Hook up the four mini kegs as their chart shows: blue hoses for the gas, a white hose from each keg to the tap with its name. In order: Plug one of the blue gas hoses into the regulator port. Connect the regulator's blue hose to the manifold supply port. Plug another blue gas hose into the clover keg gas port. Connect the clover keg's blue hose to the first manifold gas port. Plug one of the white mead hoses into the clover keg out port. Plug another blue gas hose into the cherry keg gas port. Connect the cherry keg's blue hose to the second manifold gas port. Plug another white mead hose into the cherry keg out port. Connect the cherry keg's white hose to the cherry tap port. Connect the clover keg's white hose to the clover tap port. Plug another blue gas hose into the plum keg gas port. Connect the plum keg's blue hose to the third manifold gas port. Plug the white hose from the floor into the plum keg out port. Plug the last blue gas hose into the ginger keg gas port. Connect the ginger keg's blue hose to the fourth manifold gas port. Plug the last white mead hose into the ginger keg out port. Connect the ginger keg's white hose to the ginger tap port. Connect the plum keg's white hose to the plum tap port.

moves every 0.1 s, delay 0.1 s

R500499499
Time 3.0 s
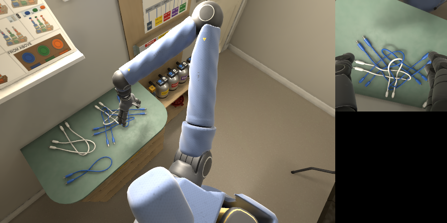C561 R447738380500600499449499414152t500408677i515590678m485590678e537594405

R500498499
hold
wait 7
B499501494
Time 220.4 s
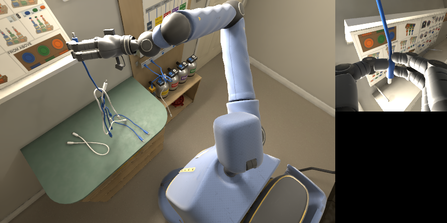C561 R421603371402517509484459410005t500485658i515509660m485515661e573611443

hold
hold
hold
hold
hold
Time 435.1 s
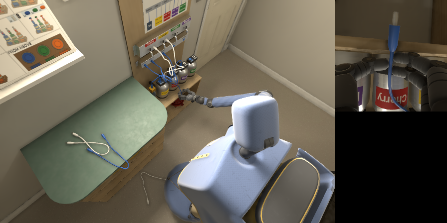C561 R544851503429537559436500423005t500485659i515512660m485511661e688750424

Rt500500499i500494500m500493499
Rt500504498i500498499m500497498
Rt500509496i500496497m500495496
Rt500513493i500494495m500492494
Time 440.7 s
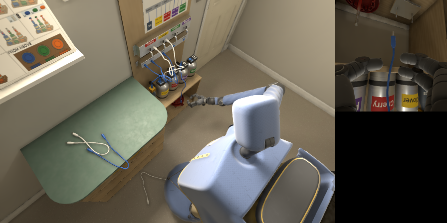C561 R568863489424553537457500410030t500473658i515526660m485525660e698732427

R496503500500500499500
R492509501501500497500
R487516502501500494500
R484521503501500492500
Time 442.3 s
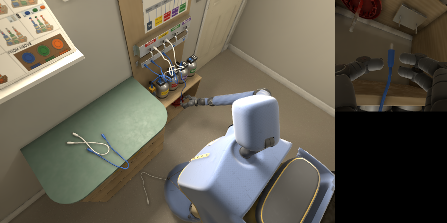C561 R552879495432562539457509410028t500474658i515525660m485525660e685749427

R490505505
hold
Rt500504500i500496500m500496500
Ri500495500m500495500
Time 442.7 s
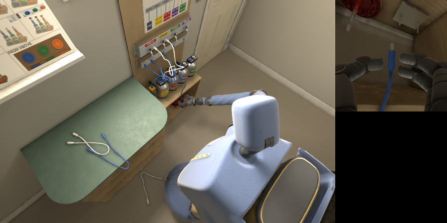C561 R549882497432562539457509410027t500475658i515524660m485524660e681753428

Rt500504500i500495500m500495500
Rt500503500i500495500m500495500
Rt500503500i500495500m500495500
Rt500503500i500495500m500495500
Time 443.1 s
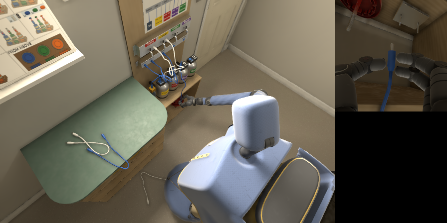C561 R549882497432562539457509410016t500479659i515517660m485517660e681753428

Rt500503500i500495500m500495500
Rt500504500i500495500m500495500
Rt500499500i500495500m500495500
Rt500503498i500497498m500497498
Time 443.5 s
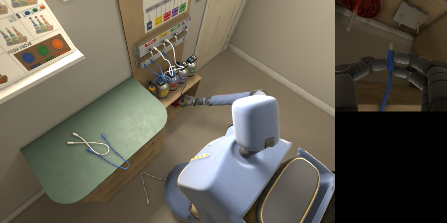C561 R549882497432562539457509410010t500481659i515513661m485513661e681753428

Rt500510494i500493495m500493495
Rt500517490i500489492m500489492
Rt500518490i500485492m500486492
hold
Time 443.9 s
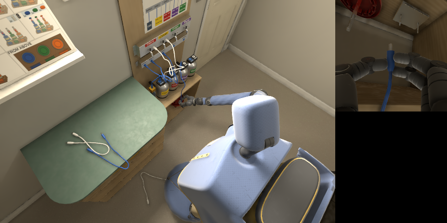C561 R549882497432562539457509410007t500483658i515514660m485512660e681753428

Rm500486492
Ri500484491m500485492
Rt500518489
hold
hold
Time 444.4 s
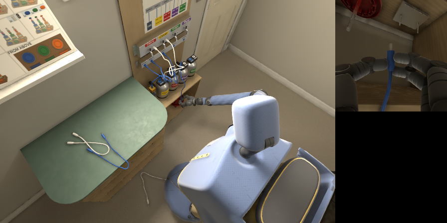C561 R549882497432562539457509410007t500483658i515514661m485512660e681753428

R503496497
R508493495
R515487492501500500500
R520482489502499500500e517479502
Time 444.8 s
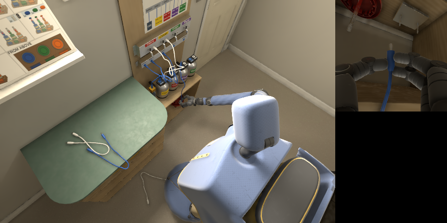C561 R550881496432562539457509410007t500483658i515514661m485512660e682752427

R527475490504494500500
R530469493506488500500
R532461499510481501500
R533456503514476501500
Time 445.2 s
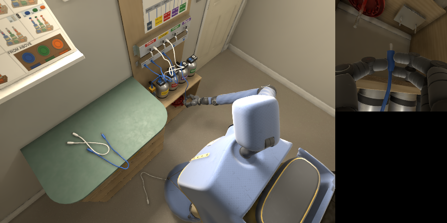C561 R560871493429560537464514408007t500483658i515514661m485512660e691739429

R535452506517473502500
R535450508518471504500
R534449510519472505500
R531448511520474507500
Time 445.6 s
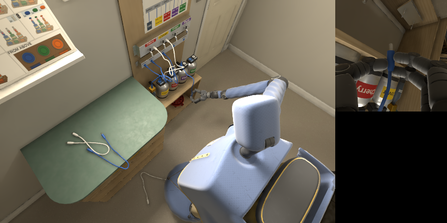C561 R574853494417551522497535406007t500483658i515514661m485512660e699719433

R526445514520477508500
R521442517520479509500
R515439520519482509500
R513438521518484510500
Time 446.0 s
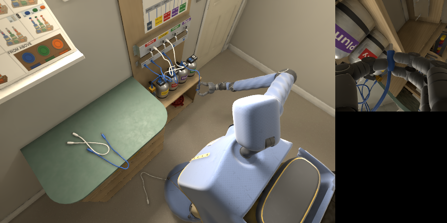C561 R586828501407537504522563426007t500483658i515514661m485512660e703702435

R511437522518486511500
R511437522518487511500
R510437523518488512500
R508438523518488513500
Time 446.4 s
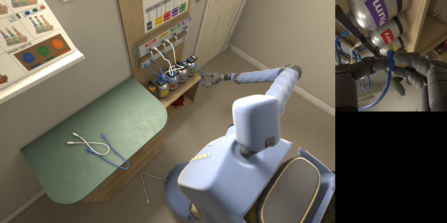C561 R591802510403524494524583449007t500483658i515514661m485512660e704694436

R499442524518489513500
R488447526517491512500
R473454528515493512500
R463460530514495511500
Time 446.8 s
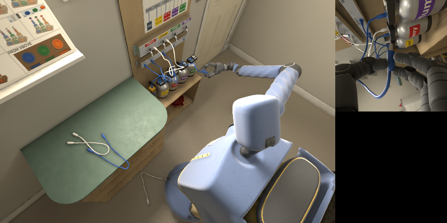C561 R589780520402511485515595474007t500483658i515514661m485512660e701699438

R458467529512496509500
R459472527509497507500
R457477526507498506500
R452481530506499505500e464529519
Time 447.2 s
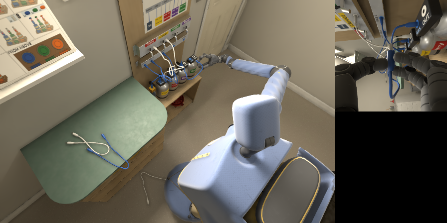C561 R572767532402501479503599489007t500483658i515514661m485512660e691709444

R447485532504499503500e457530521
R446489532502500501500e451526525
R448492531e448518525
R453495529
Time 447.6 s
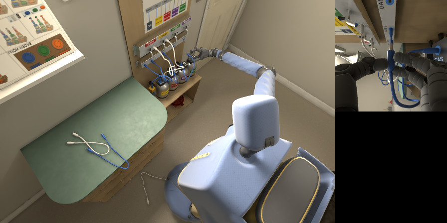C561 R550762545403497478498600493007t500483658i515514661m485512660e672719453

R460495526
R470496522
R480496516
R489497510
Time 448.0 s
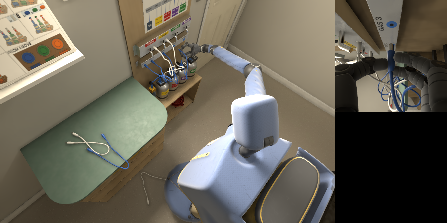C561 R535761554403497478498600493007t500483658i515514661m485512660e658719459

R494498505
Rt500514492i500486493m500487493
Rt500513493i500487493m500489494
R500497499
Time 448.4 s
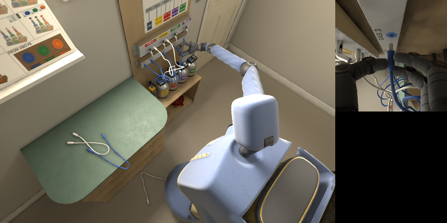C561 R531761557402498478499600493007t500483658i515514661m485512661e653719461

hold
Rt500514492i500486493m500487493
Rt500513493i500487493m500488494
Rt500514492m500488493
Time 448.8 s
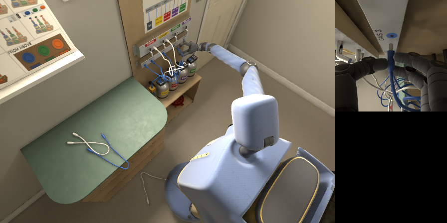C561 R531761558402498478499600494007t500483658i515513661m485512661e653719461

R500498498t500513493
hold
R498498500
R496498502500501499500
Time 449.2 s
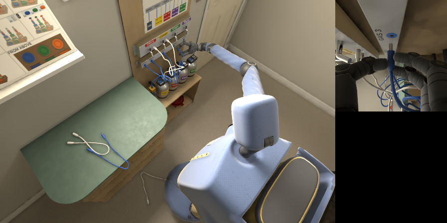C561 R531761558402498479499600494007t500483658i515513661m485512661e652719461

R494499502
R495499502499501499500
R496499502499501500500
R497499502
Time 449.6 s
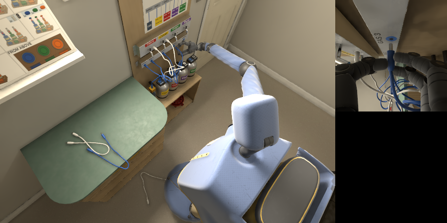C561 R529761559402499480500600493007t500483658i515513661m485512661e651719462

R497499501500501500500t500514492
R497497501t500513493
R497497501t500514492
R497497501t500513493
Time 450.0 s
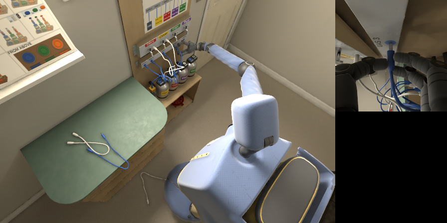C561 R528762560402498481500600493007t500483658i515513661m485512661e649720462

R497498501
R497498501
Rt500514492
Rt500516491i500485492m500486492
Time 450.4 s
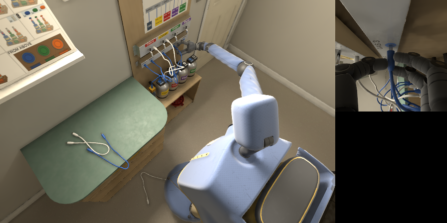C561 R527762561402498481500600493007t500483658i515513661m485512661e647720463

Rt500517490i500484491m500485491
Rt500518489i500483490m500484491
R499498500
R498498501
R496498502
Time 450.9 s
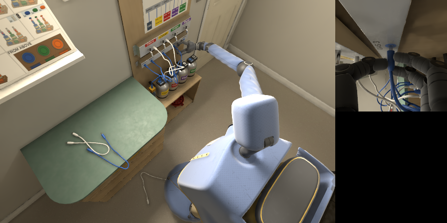C561 R527762561402498481500600493007t500483658i515513661m485512661e647720463

R495498502
R494498502
R495498502
R494498503
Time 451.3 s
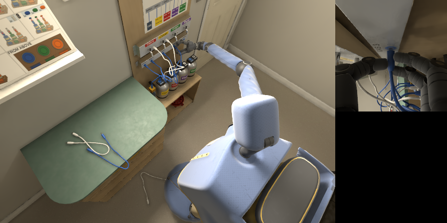C561 R525762562402498481499600493007t500483658i515513661m485512661e645720463

R493498504
R493498504
R492498505
R493498503
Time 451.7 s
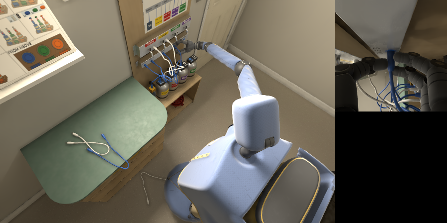C561 R524762564402498481500600493007t500483658i515513661m485512660e642720464

hold
hold
R496498501
R498497500m500485492
Rt500512493i500489493m500491495
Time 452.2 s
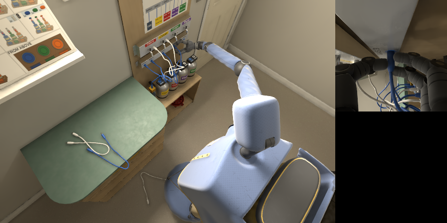C561 R524762564402498481500600493007t500483658i515513661m485512660e642720464

Rt500501499i500501497m500503499
Rt500492501i500509498m500511500
R497498499t500491502i500510499m500512501
R498498498t500491502i500509501m500510501
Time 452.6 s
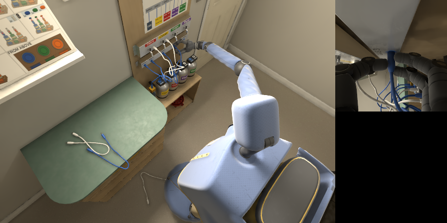C561 R524761564402498481500600493011t500482658i515516659m485516659e642720464

Rt500497500m500504500
Ri500505502
R501498498t500498500i500506502m500501500
R503498498t500498500i500504500m500502500
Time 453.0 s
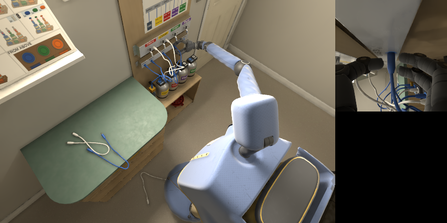C561 R524761564402498481500600493028t500474659i515525660m485524660e642719464

R507498497i500501500
R513498495
R520498494
R527497494
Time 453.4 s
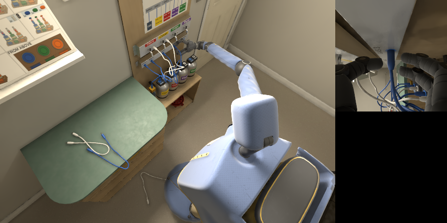C561 R528762563402498481500600493032t500473659i515527660m485526660e647719463

R532497493
R540496494
R547494495
R553490497
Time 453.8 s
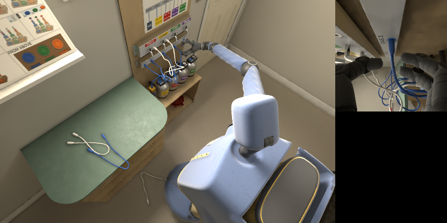C561 R542761562402499481500600493032t500472659i515527660m485526660e658717460

R555485496
R552474491
R546465484
R535459478
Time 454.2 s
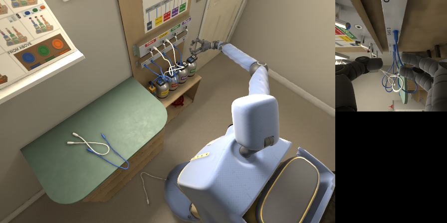C561 R564754560402499481500600493032t500472659i515527660m485526660e674711454

R527458476
R522460474498499499500t500501500i500499500m500499500
R521466470493498497500t500505498i500496498m500497498
R519472465488497496500t500501500i500499500m500499500e530474482
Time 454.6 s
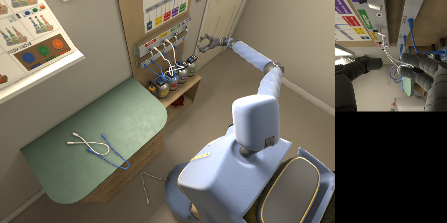C561 R575739553402499481501600492031t500473659i515527660m485526660e688704447

R516484457480495492500t500505498i500496498m500496499e524469486
R514496451471493488500t500508497i500494498m500494498e520467488
R513506446464492485500t500499501i500499501m500499501
R512513443460491482500
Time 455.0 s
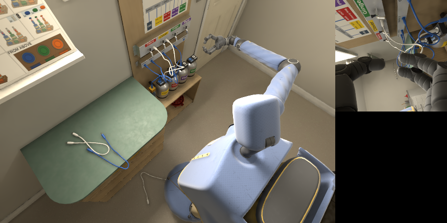C561 R582733536403506475515593466021t500478657i515522659m485522659e701688440

R512515442459492480500
R512516441459492478500i500501500
R511515439463492478500
R509514439468493480500
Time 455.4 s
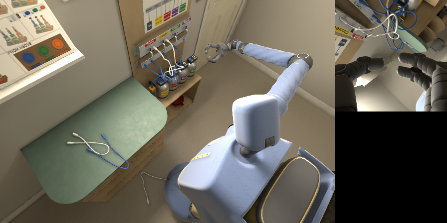C561 R587739513410515459542552426026t500475659i515523660m485523660e706675436

R505513437481493485500
R501513436496492492500
R496513435511491501500e501467494
R492512435522490507500e500465493
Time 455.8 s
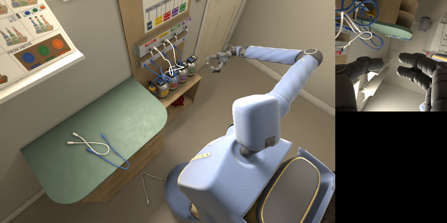C561 R589747485419521445558521421026t500475659i515523660m485523660e708658432

R491513435528489510500e498465494
R490512435529489512500e494463496
R490513435529488512500e490464499
R489513436529488512500e487465501
